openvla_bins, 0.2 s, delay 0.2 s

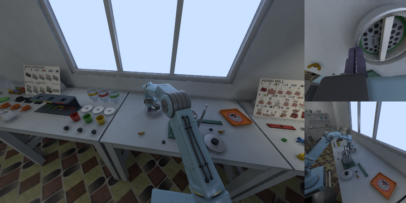R -22 71 822, -1 80 59, 62 -46 63, 3. Camera 601, 0 -80 -60

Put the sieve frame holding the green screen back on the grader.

141 110 109 129 120 122 0
